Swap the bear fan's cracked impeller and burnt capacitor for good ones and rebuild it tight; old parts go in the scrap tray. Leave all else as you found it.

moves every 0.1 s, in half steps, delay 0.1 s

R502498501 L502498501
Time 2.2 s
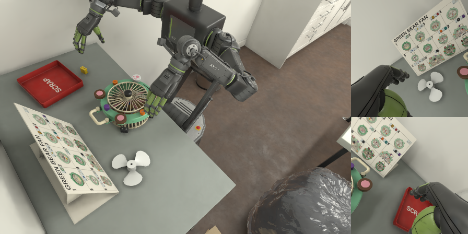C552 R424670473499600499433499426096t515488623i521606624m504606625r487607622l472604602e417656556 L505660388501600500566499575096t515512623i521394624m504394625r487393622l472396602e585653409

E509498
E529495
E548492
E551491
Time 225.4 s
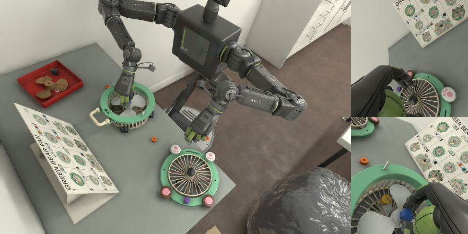C552 R468715434500600500466500406019t516530624i524563625m506564625r490542557l478541552e437647522 L543692375500600500568500573057t515489624i524418625m506417625r490460566l479460559e634661397

R498496501500610503500t500523491r499501499l500501499e534492408
R498496501500614503500
R498494501500618503500e549506404
R498494501501610502500
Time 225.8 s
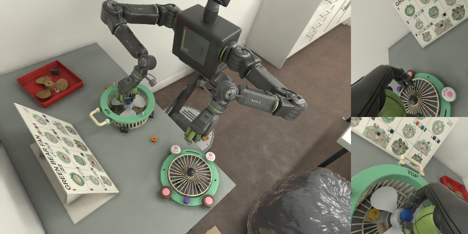C552 R468716433500600499408500461019t515529624i524563625m506564625r490543556l478542551e443647504 L543692375500600500568500573057t515489624i524418625m506417625r490460566l479460559e634661397

R500494503501568502500
R500494503501526502500
hold
hold
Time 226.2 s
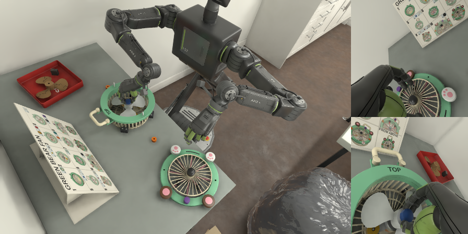C552 R468716433499600500400499503019t514529624i523562625m506564625r490543556l478542551e450649493 L543692375500600500568500573057t515489624i524418625m506417625r490460566l479460559e634661397

Rt502519494i499493498m500491497
Rt501506498i500498499m500497499
Rt500499500i500501500m500501500
Rt500497500i500503500m500503500
Rt500496500i500505500m500505500
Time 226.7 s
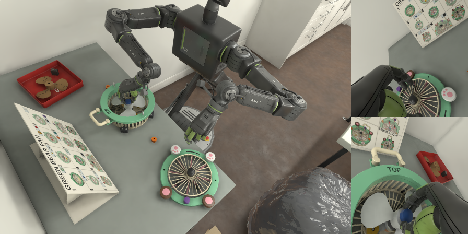C552 R468715433499600500400499502023t514527624i524564625m506565625r490543556l478542551e450649493 L543692375500600500568500573057t515489624i524418625m506417625r490460566l479460559e634661397

Rt501494500i500508500m500507500r500500503l501498503
Ri500506500m500505500r500499503l501497504
Rt501498500m500502500r500498507l500499504
Rr500499503l500499502
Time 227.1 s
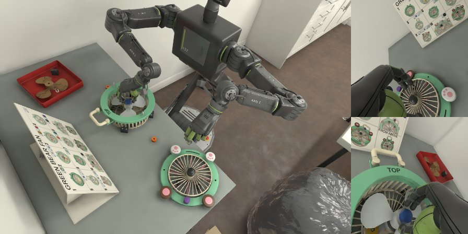C552 R468715433499600500400499503036t515521624i524572625m506572625r490542559l478540554e450649493 L543692375500600500568500573057t515489624i524418625m506417625r490460566l479460559e634661397

Rr500500502l500500502
R501498504500492500500r500500502
R500498503499452498500i500500501l501500502e481488531
R498500504500408497500r500500502
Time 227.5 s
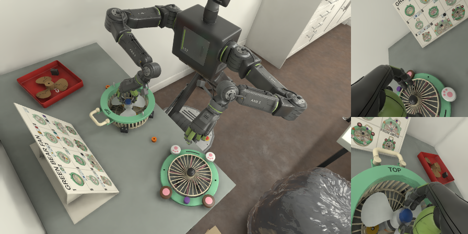C552 R468715433500600500400500496035t515522624i524572625m506572625r490541563l478540556e450649493 L543692375500600500568500573057t515489624i524418625m506417625r490460566l479460559e634661397

R498500507500388497500r500500502l500500502e452484590
R499498506500384497500r500500502l500500502
R501498504499386498500
R500498503498390497500r500499501e472502587
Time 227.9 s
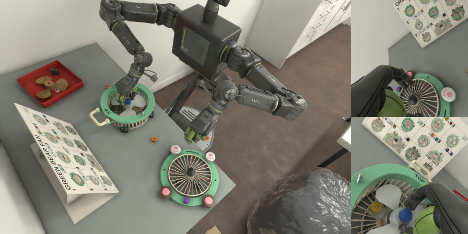C552 R468715434500600501435501424035t515522624i524572626m506572625r490541565l478540559e441646510 L543692375500600500568500573057t515489624i524418625m506417625r490460566l479460559e634661397

R500498503498406497500e486488562
R498496501499424498500
R500498503499432498500
R498498501498436497500
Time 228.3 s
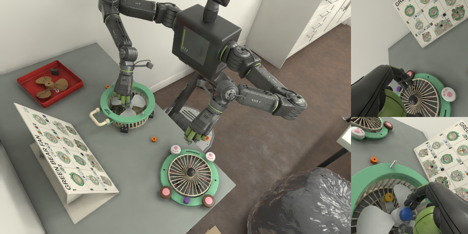C552 R468715434499600501495501400035t515522624i524572626m506572625r490540566l478540559e437645524 L543692375500600500568500573057t515489624i524418625m506417625r490460566l479460559e634661397

R498496501498436497500
R500496500499436498500e491550502
R501498502499434498500e490576497
R500500503499428498500t500504501i500494500m500495500e495592484
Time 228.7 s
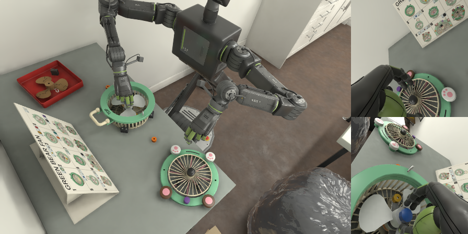C552 R468715434500600500542500409035t515522624i524572626m506572625r490540566l478540559e435650526 L543692375500600500568500573057t515489624i524418625m506417625r490460566l479460559e634661397

R498498501500414500500e507594461
R500498503499414498500t500505500i500493500m500495500
R501498502499446498500t500506500i500493500m500495500
R501498502500482500500t500506500i500495500m500495500
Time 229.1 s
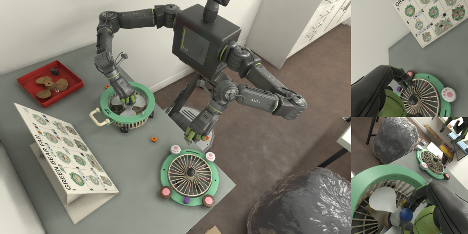C552 R467715434500600500584500446025t515526625i524566626m506567625r490540566l478540559e436668519 L543692375500600500568500573057t515489624i524418625m506417625r490460566l479460559e634660397

Rt500500499i500499499m500495500
Rt500506498i499494498m500498499
Rt501516495i498489497m500494497r500501498l501500498
R498498504500510500500t503525492i498485496m499489495r500500497
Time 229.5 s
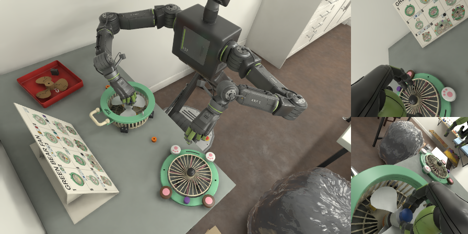C552 R468715434500600500586500449021t515527624i524564626m506564626r490540566l478540559e437668518 L543692375500600500568500573057t515489624i524418625m506417625r490460566l479460559e634660397

R498498504500544503500t503526491i497484495m499488495r500500497l501500497e491484530
R500498503500580503500r500500497
R500498503498586501500r500500497l501500498e491414540 Le500500500
R498498504498574501500r500500497l500500498
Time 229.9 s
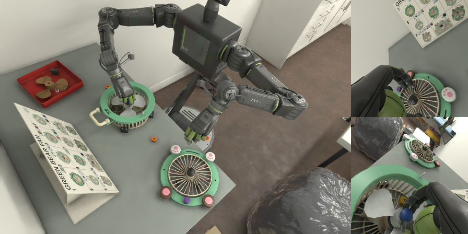C552 R468715434500600500560501420019t514529624i524562626m506563625r490540562l479540556e435665524 L543692375500600500568500573057t515489624i524418625m506417625r490460566l479460559e634660397

R498498504498566501500r500500497l500500498e503440513
R498498504500566500500e507452502
R498500504501566502500t505525491r500501497l500501498
R500500503501568502500
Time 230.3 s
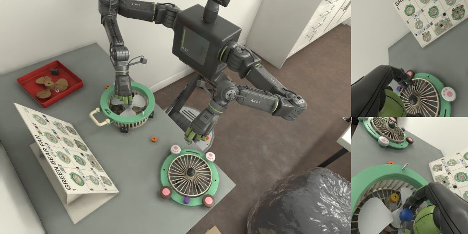C552 R468715434500600500515500401019t514529624i524563626m505563625r490540559l479540554e435650527 L543692375500600500568500573057t515489624i524418625m506417625r490460566l479460559e634661397

R500498503500570503500
R500498503500580503500r500501499l500501499
R500498503501594502500e519496434
R501498502500606503500
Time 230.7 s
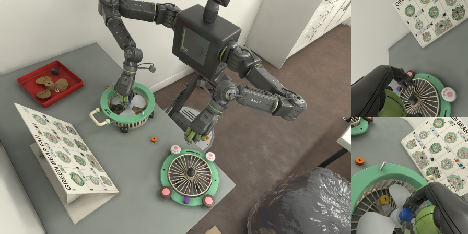C552 R468715434500600500459500409019t515529624i524563626m505562625r490541557l478541552e437648521 L543692375500600500568500573057t515489624i524418625m506417625r490460566l479460559e634661397

R500498500500612503500t503525491r500501499e539494402
R500496500500616503500
R500496500500618503500e552508405
R500496500501596502500t502515496i499491497m500494497
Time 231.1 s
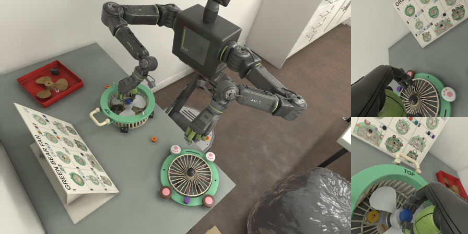C552 R468716434500600500405500470019t514529624i524563626m505562625r490542556l478542551e444647502 L543692375500600500568500573057t515489624i524418625m506417625r490460566l479460559e634661397

R501494502501550502500t501501500i500499500m500499500
R500496503t501498500i500502500m500501500
R500496503t501496500i499504500m500503500
R500496503500478497500t501492499i500511499m500508499r500499502l500500501
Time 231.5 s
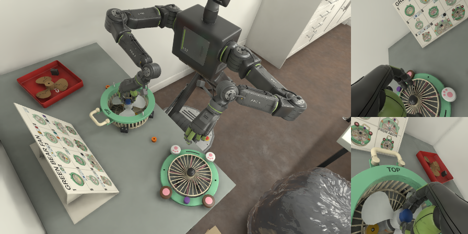C552 R468716434499600500400499503023t514526624i524564626m505564626r490542556l478542551e450649493 L543692375500600500568500573057t515489624i524418625m506417625r490460566l479460559e634661397

R500498503500432497500m500508499r500499504
R498500504500396497500t501497500i500505500m501505500r500497504l501498505e457484575
R499500506500384497500t501501500r500499506l500499503
R501498504499384498500t500502501e456496599
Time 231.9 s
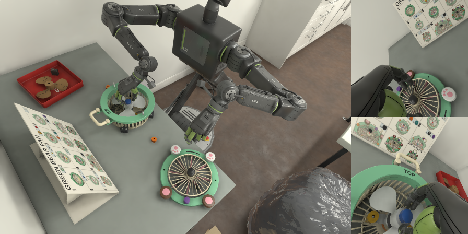C552 R468715433500600501413500450038t515520624i524574626m506572625r490540560l478540555e445647502 L543692375500600500568500573057t515489624i524418625m506417625r490460566l479460559e634661397

R501500504499388498500i500499499r500501503l501498503
R501500504499396496500r500500502l501498503e479494576
R500500503499414496500r500500502l501499503
R498496501498428497500e495492532
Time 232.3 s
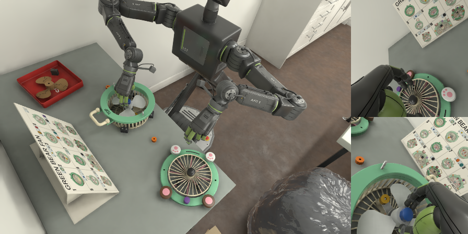C552 R468716434499600501475501403036t515521625i524572625m506572625r490540565l479538558e437646520 L543692375500600500568500573057t515489624i524418625m506417625r490460566l479460559e634661397

R500498503499434498500
R500496503499436498500l500500501
R498498501498436497500
R498498501498436497500e489558506
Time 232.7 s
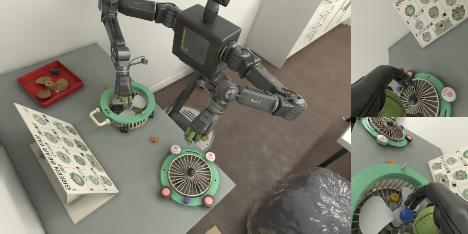C552 R468715434499600501524501403036t515522625i524572625m506572625r490540566l479539559e436646526 L543692375500600500568500573057t515489624i524418625m506417625r490460566l479460559e634661397

R500498503499434498500t500506500i500497501m500495500e492578493 Lt500495500i500505500m500504500
R500498503500422500500e498596476 L495498509497506502500m500505500e500506497
R500498503500410500500t500506500i500496500m500495500e508584453 L490500513495512504500t500495500i500505500e507496502
R500498503499426498500t500506500i500494500m500495500 L485502520493518508500t500496500i500505500m500504500
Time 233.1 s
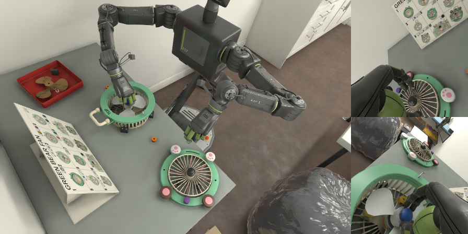C552 R467715434499600500570501429027t515527625i524570626m506568625r490540566l479539560e435661524 L542692376499600499570502571049t515485624i524422625m506421625r490460566l479460559e634662397

R501498502499462498500t500505500i500494500m500495500 L478504527492528512500t500496500i500505500m500504500
Rt500500499i500495500m500499500 L473508537490536513500t500496500i500505500m500504500
Rt500507498i500497499m500498499 L467508545488544517500t500496500i500505500m500504500
R500498503t501518495i499494498m500493497r500500498l500501498 L460510550489550524500t500496500i500505500m500504500
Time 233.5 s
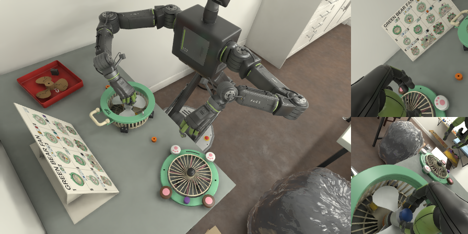C552 R468715434500600500586500449023t515528625i524565626m506565626r490540566l479539560e437667518 L537694381490599493584512553039t515481624i524428625m506426625r490460566l479460559e637661399

Rt503526491i498489496m499489495r500500497l501500497 L456512551491556527500t500496500i500505500m500504500
R500498503500522500500t503527490i498488496m499488495l501500497 L456512551491558527500t499496500i500505500m500504500
R501498502501560502500i498487496m499487495r500500497l501501497e488468540 L459512548494556528500t499495500i500505500m500504500
R501498502500584503500r500500497l500500497e489426547 L461512544498550527500t500495500i500505500m500504500
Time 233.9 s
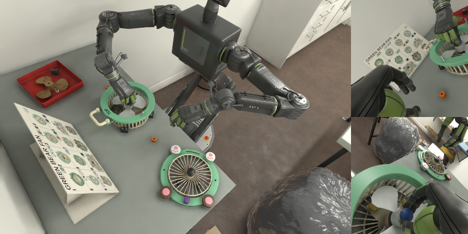C552 R467716434500600501579500438019t515531624i524565625m506564625r491540563l479539557e436667519 L526696392468595495594532513028t515476625i524434625m506431625r490460566l479460559e640663401

R500498503498580501500m500489495l500500498e497416531 L466510535500542523500t500495500i500505500m500504500
R500498503498570501500r500500497l500500498 L470508527502536519500t500495500i500505500m500504500
R500498503501566502500 L472508525502532516500t500495500i500505500m500504500e473532486
R500498503501566502500e509456495 L473506527502532516500t500495500i500505500m500504500e470542488
